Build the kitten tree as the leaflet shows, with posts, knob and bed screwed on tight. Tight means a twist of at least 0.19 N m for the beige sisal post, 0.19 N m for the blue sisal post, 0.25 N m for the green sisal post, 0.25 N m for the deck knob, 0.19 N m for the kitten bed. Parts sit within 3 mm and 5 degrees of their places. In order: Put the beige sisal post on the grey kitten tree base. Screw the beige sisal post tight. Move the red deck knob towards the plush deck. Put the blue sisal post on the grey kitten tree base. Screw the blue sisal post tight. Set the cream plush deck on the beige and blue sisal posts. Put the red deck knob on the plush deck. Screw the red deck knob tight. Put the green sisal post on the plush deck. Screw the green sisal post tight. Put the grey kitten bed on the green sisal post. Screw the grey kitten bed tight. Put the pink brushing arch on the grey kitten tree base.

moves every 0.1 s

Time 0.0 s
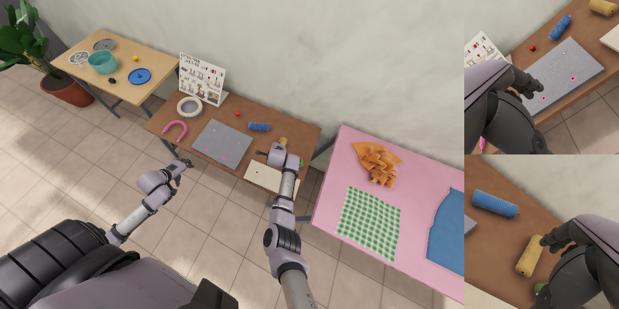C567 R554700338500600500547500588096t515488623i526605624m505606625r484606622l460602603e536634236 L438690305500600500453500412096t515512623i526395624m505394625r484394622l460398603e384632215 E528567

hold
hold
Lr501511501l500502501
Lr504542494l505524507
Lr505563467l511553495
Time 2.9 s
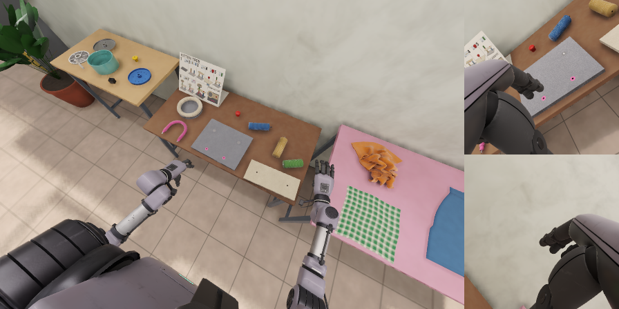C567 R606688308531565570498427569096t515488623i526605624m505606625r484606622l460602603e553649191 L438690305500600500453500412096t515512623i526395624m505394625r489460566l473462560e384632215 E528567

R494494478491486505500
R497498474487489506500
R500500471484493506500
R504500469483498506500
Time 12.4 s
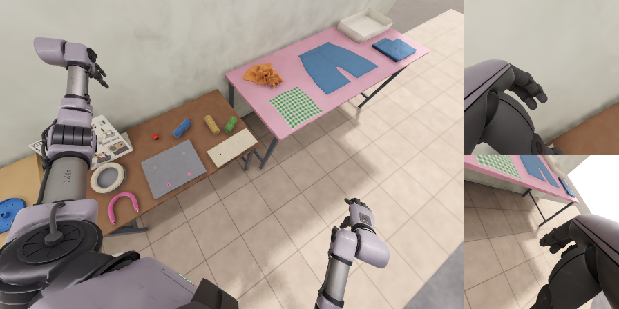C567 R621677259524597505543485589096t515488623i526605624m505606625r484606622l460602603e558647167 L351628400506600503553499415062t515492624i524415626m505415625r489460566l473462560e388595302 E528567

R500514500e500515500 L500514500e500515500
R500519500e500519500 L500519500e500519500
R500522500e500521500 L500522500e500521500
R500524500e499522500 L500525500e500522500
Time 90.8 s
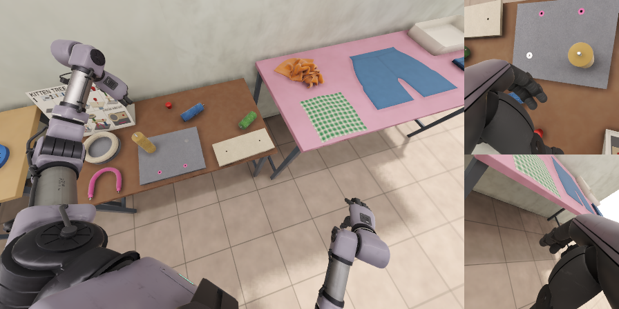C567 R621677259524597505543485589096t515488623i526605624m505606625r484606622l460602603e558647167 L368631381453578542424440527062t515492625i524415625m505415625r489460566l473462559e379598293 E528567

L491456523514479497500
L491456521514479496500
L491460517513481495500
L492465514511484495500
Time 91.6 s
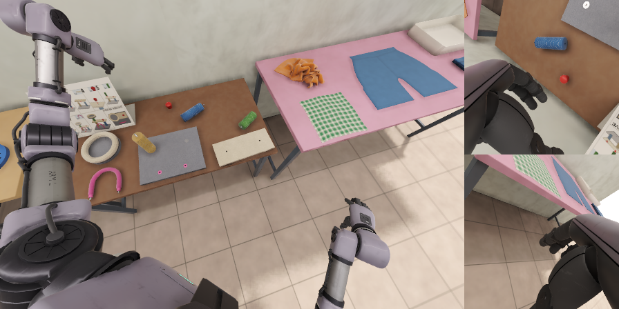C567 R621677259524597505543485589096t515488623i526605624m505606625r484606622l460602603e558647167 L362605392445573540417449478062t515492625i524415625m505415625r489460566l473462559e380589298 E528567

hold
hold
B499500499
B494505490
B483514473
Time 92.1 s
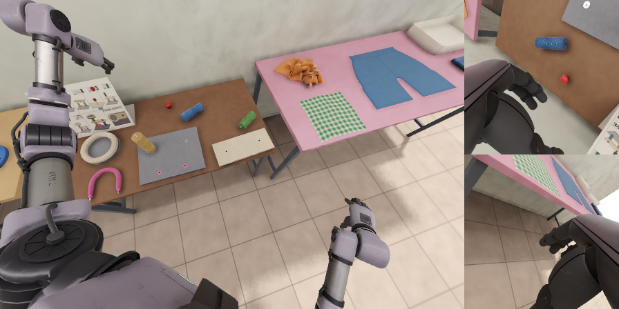C567 R621676259525597505543485589096t515488623i526605624m505606625r484606622l460602603e558647167 L362605392445573541417449478062t515492625i524415625m505415625r489460566l473462559e379589298 E528567

B472523455
B464529444
B461532439
B464531442
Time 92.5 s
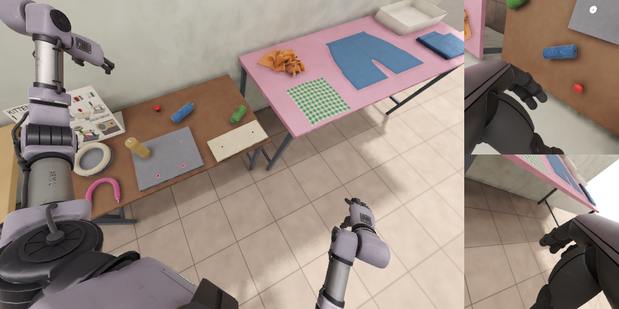C567 R621677259524597505543485589096t515488623i526605624m505606625r484606622l460602603e558647167 L362605392445573540417449478062t515492625i524415625m505415625r489460566l473462559e380589298 E528567

B472524455
B481515470
hold
hold
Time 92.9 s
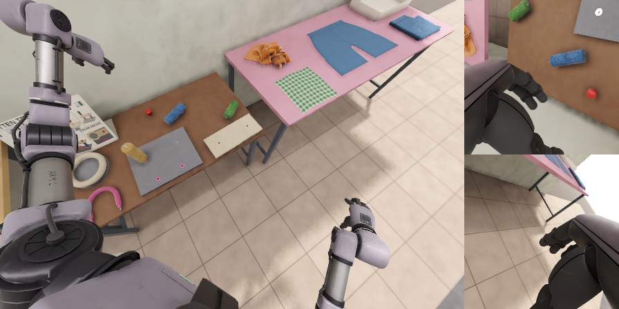C567 R621677259524597505543485589096t515488623i526605624m505606625r484606622l460602603e558647167 L362605392444573540417449478062t515492625i524415625m505415625r489460566l473462559e380589298 E528567

hold
hold
hold
hold
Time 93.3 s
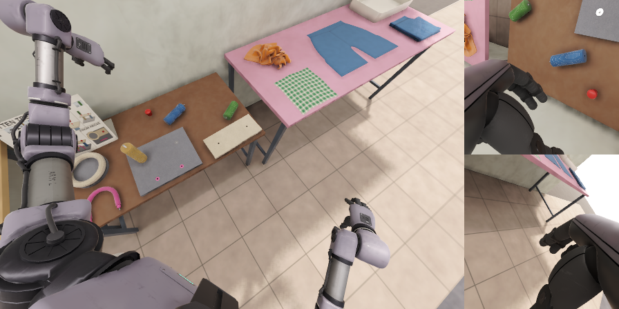C567 R621677259524597505543485589096t515488623i526605624m505606625r484606622l460602603e558647167 L362605392444573541417449478062t515492625i524415625m505415625r489460566l473462559e380589298 E528567

hold
hold
hold
hold
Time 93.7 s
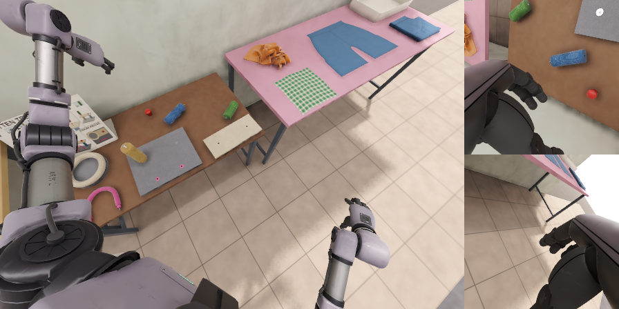C567 R621677259524597505543485589096t515488623i526605624m505606625r484606622l460602603e558647167 L362605392444573541417449478062t515492625i524415625m505415625r489460566l473462559e380589298 E528567

R500503500 L500503500
R500507500e500507500 L500507500e500507500
R500511500e501513500 L500511500e501512501
R500514500e501517500 L500515500e501516501
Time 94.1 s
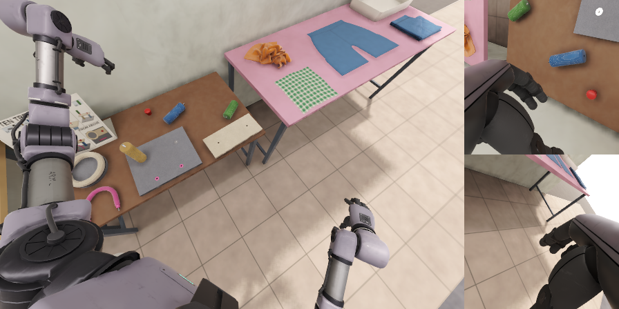C567 R621677259524597505543485589096t515488623i526605624m505606625r484606622l460602603e558647167 L362606392445573541417449478062t515492625i524415625m505415625r489460566l473462559e380589298 E528567

R500518500e500519500 L500518500e500519500
R500523500e500521500 L500522500e499521499
R500525500e498521500 L500525500e498522498
R500525500e498521500 L500525500e498521498
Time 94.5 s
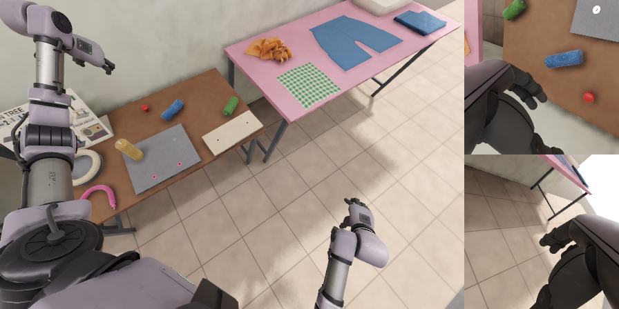C567 R621678259524597505543485589096t515488623i526605624m505606625r484606622l460602603e558647167 L362606392444573541417449478062t515492625i524415625m505415625r489460566l473462559e379589298 E528567

R500522500e499520500 L500522500e499521499
R500520500e500520500 L500520500e499520500
R500520500e500520500 L500520500e500520500
R500519500e500520500 L500519500e500520500
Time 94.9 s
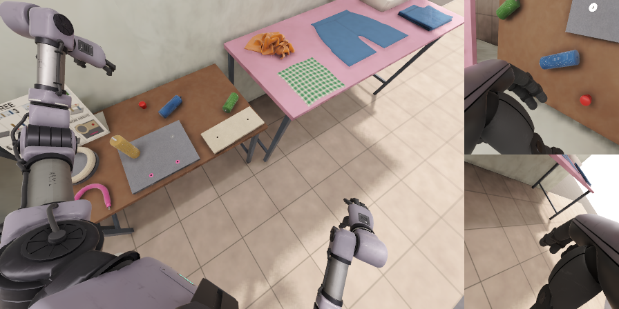C567 R621678259524597505543485589096t515488623i526605624m505606625r484606622l460602603e557647167 L362607392444573541417449478062t515492625i524415625m505415625r489460566l473462559e379589297 E528567

R500520500e500520500 L500520500e500520500
R500519500e500520500 L500519500e500520500
R500521500e500520500 L500520500e499520500
R500521500e500520500 L500521500e500520500
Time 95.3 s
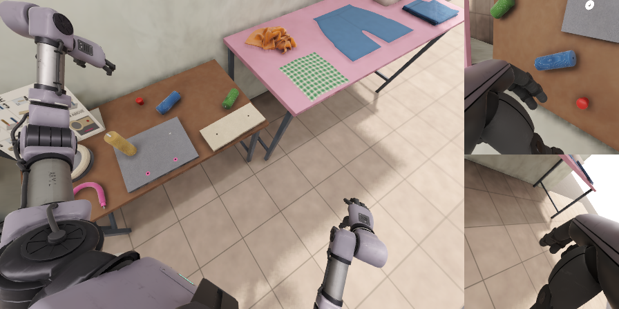C567 R621678259524597505543485589096t515488623i526605624m505606625r484606622l460602603e557647167 L362607392445573541417449478062t515492625i524415625m505415625r489460566l473462559e379589297 E528567

R500520500e500520500 L500520500e500520500
R500518500e501520499 L500519500e500520500
R500520500e500521499 L500520500e499521500
R500521500e500521500 L500521500e500521500
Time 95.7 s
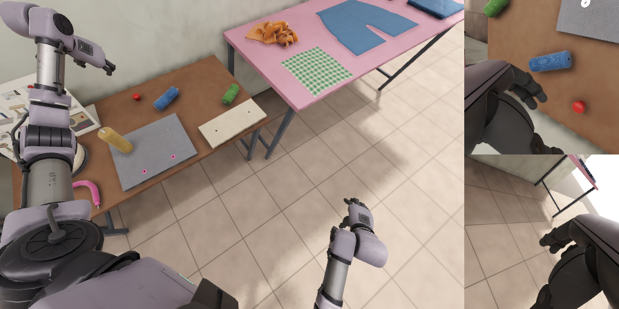C567 R621678259524597505543485589096t515488623i526605624m505606625r484606622l460602603e557647167 L362607392445573541417449478062t515492625i524415625m505415625r489460566l473462559e379589297 E528567

R500520500e500520500 L500520500e500520500
R500519500e501520500 L500519500e500520500
R500520500e500521500 L500520500e500521500
R500522500e500522500 L500522500e500522500
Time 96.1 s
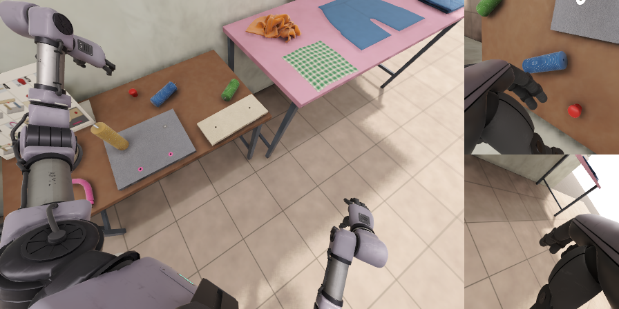C567 R621678259524597505543485589096t515488623i526605624m505606625r484606622l460602603e558647167 L362607392445573541417449478062t515492625i524415625m505415625r489460566l473462559e379589297 E528567

R500522500e500522500 L500522500e500522500
R500521500e500521500 L500521500e500521500
R500520500e500520500 L500520500e500520500
R500520500e500520500 L500520500e500520500
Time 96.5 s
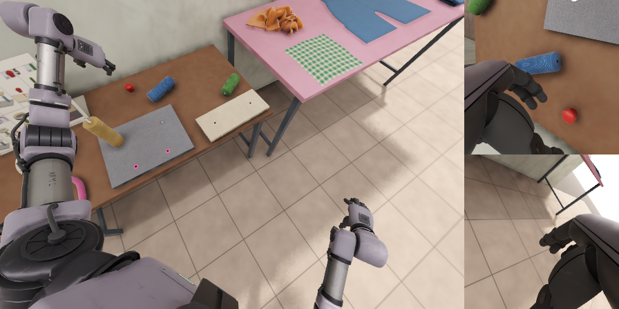C567 R621678259524597505543485589096t515488623i526605624m505606625r484606622l460602603e557647167 L362607392445573541417449478062t515492625i524415625m505415625r489460566l473462559e379589297 E528567

R500520500e500520500 L500520500e500520500
R500520500e500520500 L500520500e500520500
R500521500e500521500 L500521500e499521500
R500520500e500521500 L500520500e500521500
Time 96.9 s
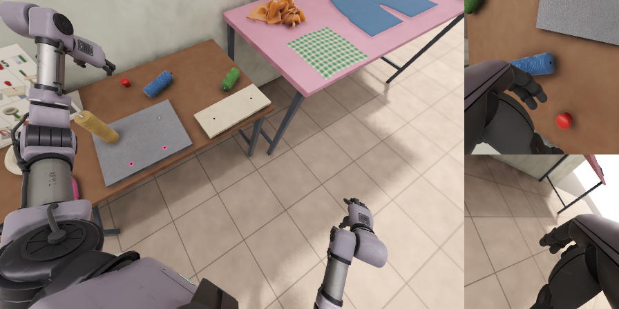C567 R621678259524597505543485589096t515488623i526605624m505606625r484606622l460602603e557647167 L362607392445573541417449478062t515492625i524415625m505415625r489460566l473462559e379589297 E528567

R500520500e501521499 L500520500e500521500
R500518500e501521499 L500518500e501520501
R500515500e502520499 L500515500e502519502
R500510500e502514499 L500510500e502514502
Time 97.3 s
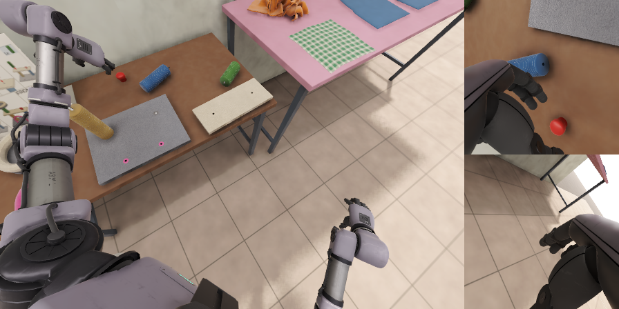C567 R621677259524597505543485589096t515488623i526605624m505606625r484606622l460602603e558647167 L362606392445573541417449478062t515492625i524415625m505415625r489460566l473462559e380589298 E528567

R500505500e501507500 L500505500e501507501
hold
hold
R500501500 L500514503499496497500
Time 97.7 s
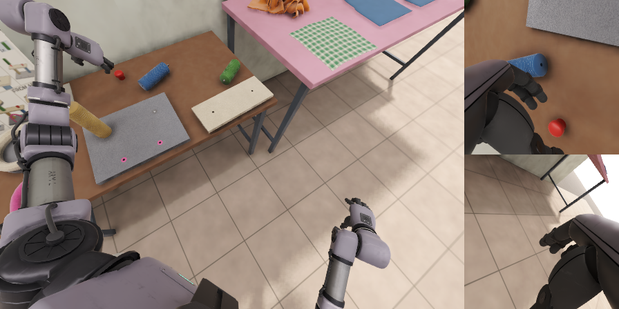C567 R621676259524597505543485589096t515488623i526605624m505606625r484606622l460602603e558647167 L362605392445573541417449478062t515492625i524415625m505415625r489460566l473462559e380589298 E528567

L500526508499491493500
L498523517503484490500
L496510525509478489500
L493496530513476489500
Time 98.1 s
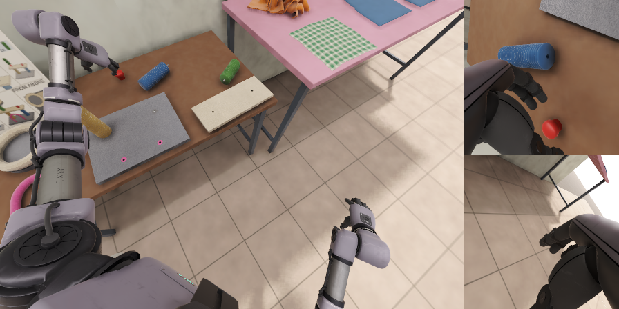C567 R621676259524597505543485589096t515488623i526605624m505606625r484606622l460602603e558647167 L361613398447578532418462458062t515492625i524415625m505415625r489460566l473462559e386591303 E528567

L491487531516475490500
L491488532518476491500
L492497531519479491500
L492511531520481491500
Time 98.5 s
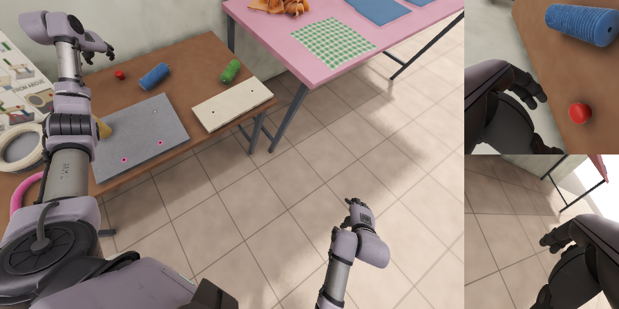C567 R621676259524597505543485589096t515488623i526605624m505606625r484606622l460602603e558647167 L357610411448579533435488425062t515492625i524415625m505415625r489460566l473462559e392589307 E528567

L493524529519483493500
L495531522516487495500
L496533515513492497500
L496530509510495498500
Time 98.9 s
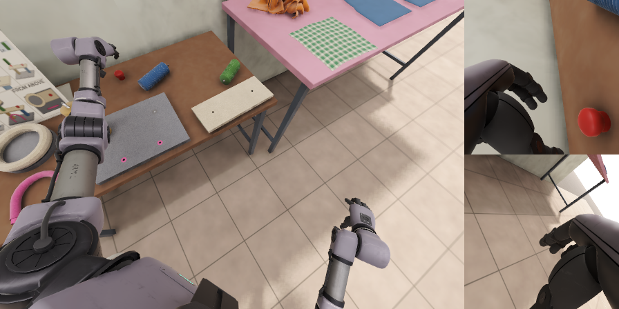C567 R621676259524597505543485589096t515488623i526605624m505606625r484606622l460602603e558647167 L355622421448575540450511414062t515492625i524415625m505415625r489460566l473462559e397594308 E528567

L497523505507496499500
L498513502
hold
hold
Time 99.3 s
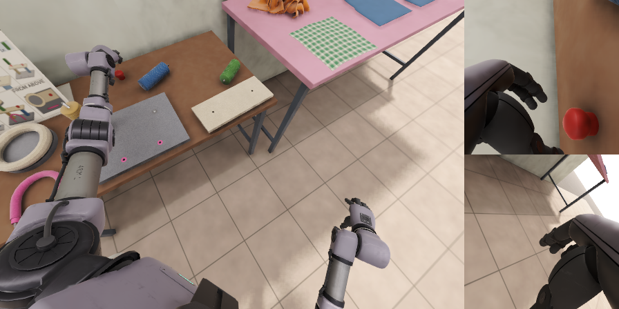C567 R621676259524597505543485589096t515488623i526605624m505606625r484606622l460602603e558647167 L354628423447573543454517413062t515492625i524415625m505415625r489460566l473462559e398597307 E528567

hold
hold
R500503500 L500499500
R500508500e500507500 Le498505500
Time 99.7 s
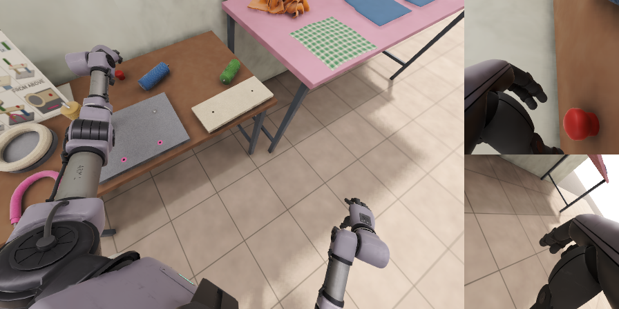C567 R621677259524597505543485589096t515488623i526605624m505606625r484606622l460602603e558647167 L354627423447573543453517413062t515492625i524415625m505415625r489460566l473462559e398597307 E528567

R500512500e500513500 Le496511499
R500515500e501517500 Le496514499
R500516500e500517500 L499499500500500499500e496513500
R500515500e500516500 L500499500e497512500
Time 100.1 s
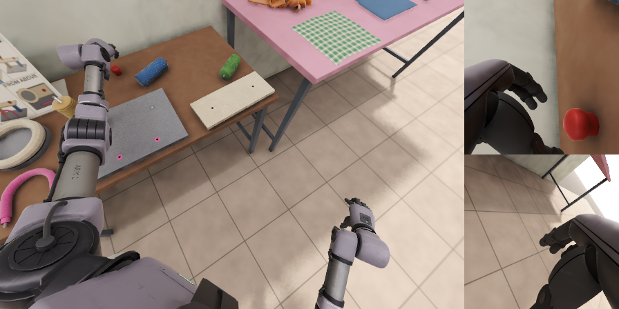C567 R621677259524597505543485589096t515488623i526605624m505606625r484606622l460602603e558646167 L354620423447573543454517413062t515492625i524415625m505415625r489460566l473462559e397595307 E528567

R500512500e500513500 L500500500500500500500e498510500
R500509500e500509500 Le499507500
R500504500
hold
hold
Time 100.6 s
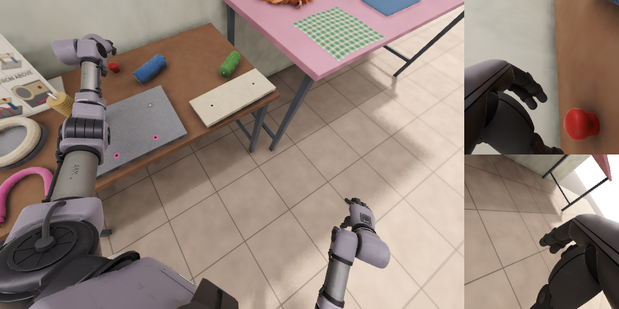C567 R621677259524597505543485589096t515488623i526605624m505606625r484606622l460602603e558647167 L354617423447573543454517413062t515492625i524415625m505415625r489460566l473462559e396594307 E528567

hold
L499501500
L498501499 B502499500
L495500497 B504498499
L492500495 B506496499
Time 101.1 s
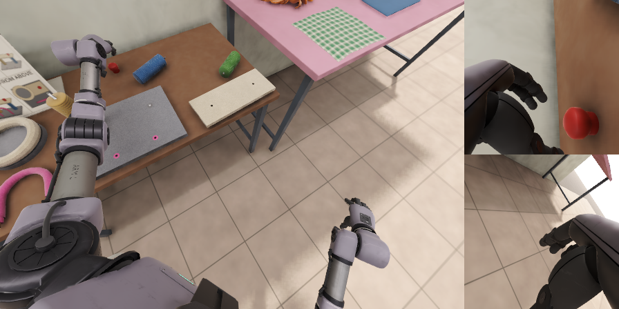C567 R621677259524597505543485589096t515488623i526605624m505606625r484606622l460602603e558647167 L353618422447573543453517413062t515492625i524415625m505415625r489460566l473462559e395595307 E528567

L490500494 B508495499
L488500492500499500500 B510494498
L486500491 B512494498
L484500491 B513493498
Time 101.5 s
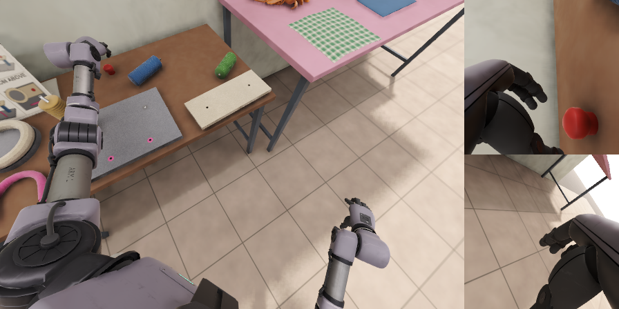C567 R621677259524597505543485589096t515488623i526605624m505606625r484606622l460602603e558647167 L348618419447573542454517413062t515492625i524415625m505415625r489460566l473462559e390595304 E528567

L484499491 B513493498
L485499491 B512493498
L485501490500499500500 B512493498
L487501491 B511494498
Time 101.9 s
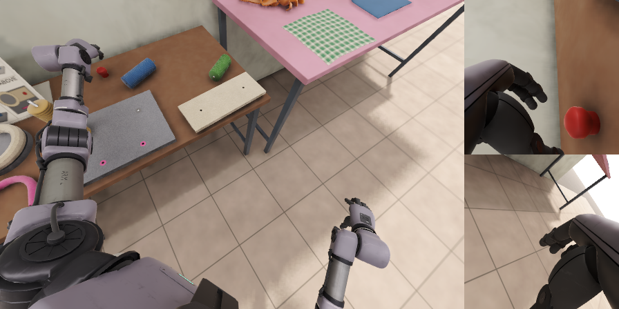C567 R621677259524597505543485589096t515488623i526605624m505606625r484606622l460602603e558647167 L341617415446573542455517412062t515492625i524415625m505415625r489460566l473462559e385595300 E528567

L490500493 B509495498
L492499495 B506496499
L495500497 B504498499
L497500498
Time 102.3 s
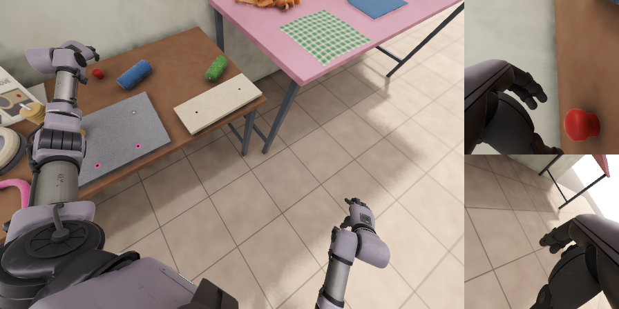C567 R621677259524597505543485589096t515488623i526605624m505606625r484606622l460602603e558647167 L338617413446573542455517412062t515492625i524415625m505415625r489460566l473462559e381594297 E528567

hold
hold
hold
hold
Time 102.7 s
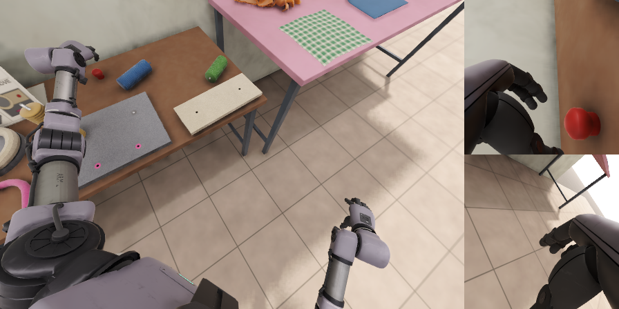C567 R621677259524597505543485589096t515488623i526605624m505606625r484606622l460602603e558647167 L338617412446573542455517412062t515492625i524415625m505415625r489460566l473462559e381594297 E528567

hold
hold
L500501500
L499509502
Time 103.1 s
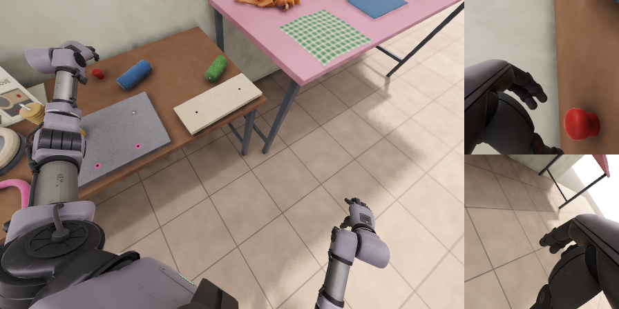C567 R621677259524597505543485589096t515488623i526605624m505606625r484606622l460602603e558647167 L338618413446573542455517412062t515492625i524415625m505415625r489460566l473462559e381594297 E528567

L498517504
L499520503
L500519502
L499516501
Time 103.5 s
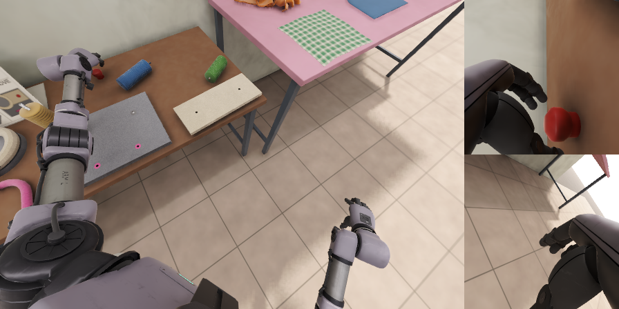C567 R621677259524597505543485589096t515488623i526605624m505606625r484606622l460602603e558647167 L337626414447573542455517412062t515492625i524415625m505415625r489460566l473462559e385595300 E528567

L499512500
L500507500
hold
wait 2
Lt500497500i500504500m500503500
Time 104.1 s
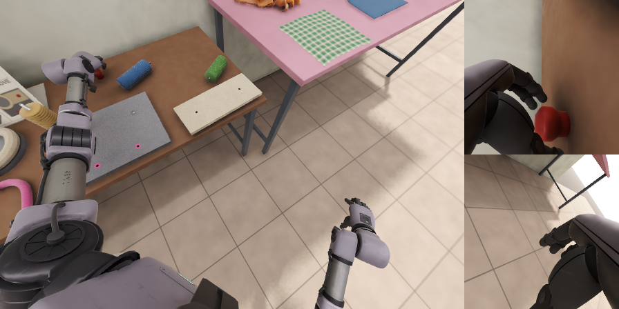C567 R621677259524597505543485589096t515488623i526605624m505606625r484606622l460602603e558647167 L337629414446573542455517412062t515492625i524415625m505415625r489460566l473462559e386596301 E528567

Lt500495500i500505500m500505500
Li500505500m500505500
Lt500496500i500505500m500505500
Lt500496500i500505500m500505500
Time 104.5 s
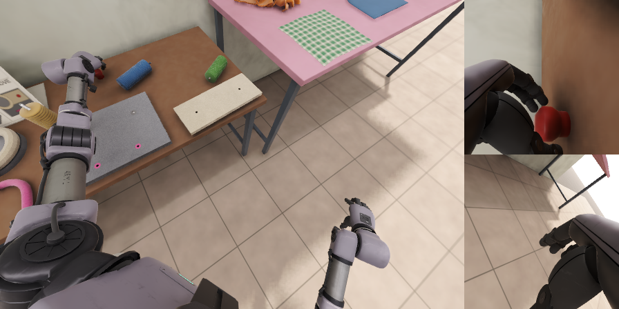C567 R621677259524597505543485589096t515488623i526605624m505606625r484606622l460602603e558647167 L337629414446573542455517412051t515487625i523421625m505421625r489460566l473462559e386596301 E528567

Lt500496500i500505500m500505500
Lt500496500i500505500m500505500
Lt500496500i500505500m500505500
Lt500496500i500505500m500505500
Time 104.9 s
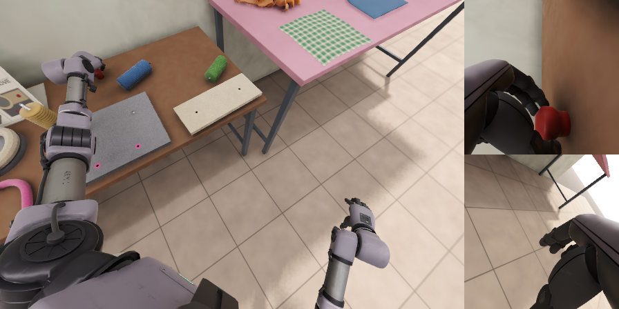C567 R621677259524597505543485589096t515488623i526605624m505606625r484606622l460602603e558647167 L337629414446573542455517412040t515482625i523427625m505427625r489460566l473462559e386596301 E528567

Lt500495500i500505500m500505500
Lt500500499i500499500m500505500
Lt501492499i500504499m500503499r500500499
Lt502477494i499511497m500509496r500500497l500500498
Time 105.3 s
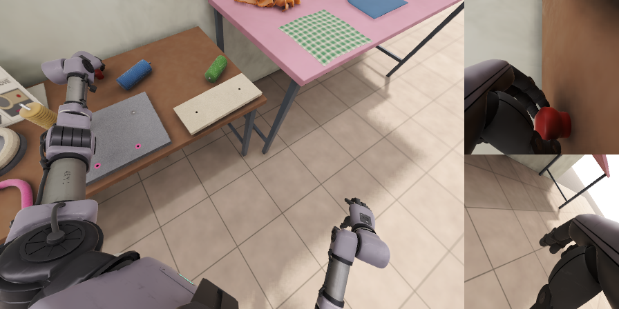C567 R621677259524597505543485589096t515488623i526605624m505606625r484606622l460602603e558647167 L337629414446573542455517412037t515482624i523429625m505431626r489460566l473462559e386596301 E528567

Lt503464489i499517496m500514494
Lt502472492i499514497m500512496r500500497l500500497
Lt503472492i499515496m500513495r500500497
L500497500r500500497l500500498
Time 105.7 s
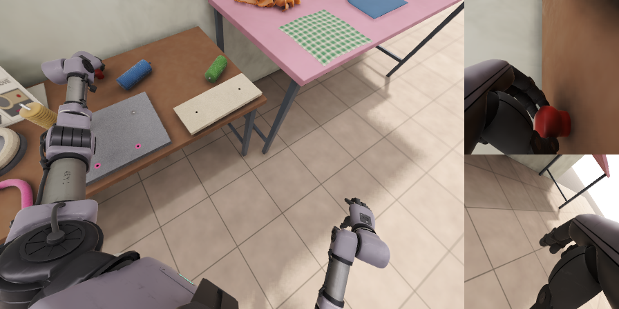C567 R621677259524597505543485589096t515488623i526605624m505606625r484606622l460602603e558647167 L337629414446573542455517412033t514479624i523429625m505431625r489460562l473462556e386596301 E528567

L500490500r500500497l500500498
L500481500
L499474500m500512496r500499497l500499498
L500473500
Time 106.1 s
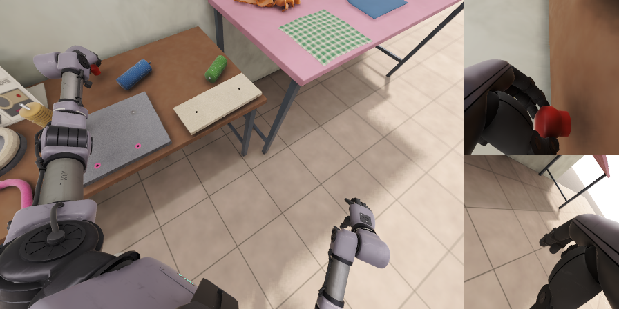C567 R621677259524597505543485589096t515488623i526605624m505606625r484606622l460602603e558647167 L337621414446573542455517412033t514479624i523429625m505432624r489460559l473462554e385594300 E528567

L500474500t504472492r500499498l500499498
L500482500
L500491500r500499499l500499498
hold
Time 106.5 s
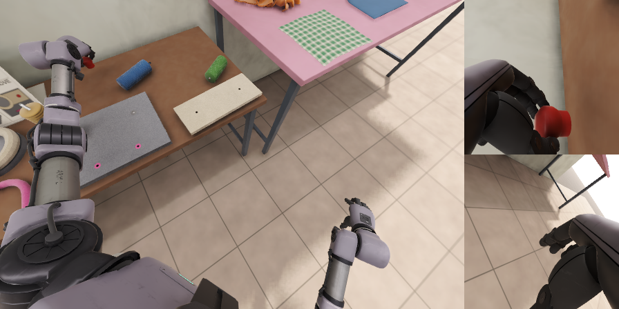C567 R621677259524597505543485589096t515488623i526605624m505606625r484606622l460602603e558647167 L337614414446573542455517412033t515479624i523429625m505432625r488458557l472461552e384592300 E528567

hold
hold
L514497503498504498500
L530493506496508497500
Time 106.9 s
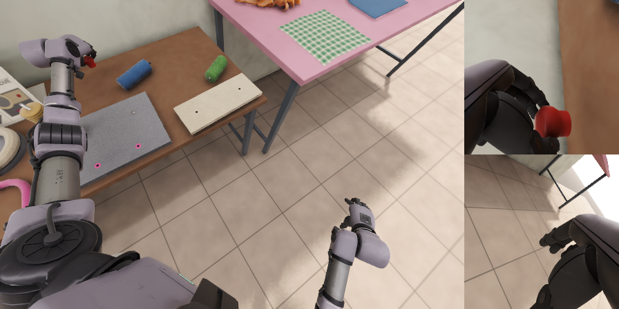C567 R621677259524597505543485589096t515488623i526605624m505606625r484606622l460602603e558647167 L341613415449575543452516414033t515479624i523429625m505432625r488458556l472460551e384591301 E528567

L543489507495512496500t504470491i499516496r500499499
L548489506495515496500t504472492
L551489504495517497500t504470491
L553489502495519497500t504467489i498519495m500514495
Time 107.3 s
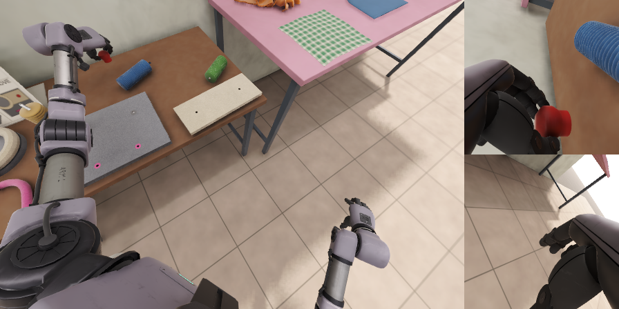C567 R621677259524597505543485589096t515488623i526605624m505606625r484606622l460602603e558647167 L362608417463580547434513426033t515478624i523429625m505432625r488457555l472460551e387591303 E528567

L553491501495520498500t504463487i498521494m500516494
L552492499496520498500t505462485i498522493m500516493
L553494497497522499500
L552496495498523499500
